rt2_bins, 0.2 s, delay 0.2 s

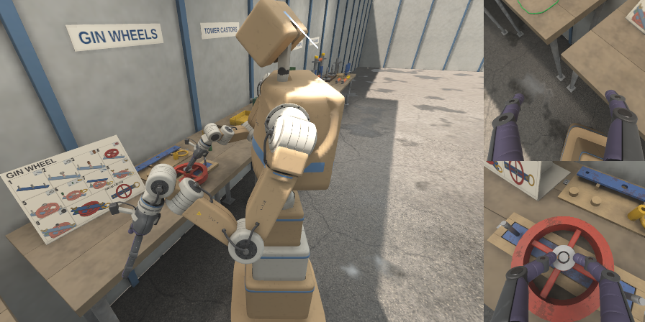R 445 -192 77, 61 -3 -79, -4 -100 0, 26, tips 0 -21 146, 0 22 147. L 462 375 163, 51 19 -84, 34 -94 0, 126, tips 0 75 146, 0 -74 147. Base. Camera 120 779 678, 5 -86 -51, -100 -3 -4

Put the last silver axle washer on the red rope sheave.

0 128 128 128 128 128 128 233 128 128 128 128 128 128 128 128 128 128 128 128 0 128 128 128 128 128 128 128 128 128
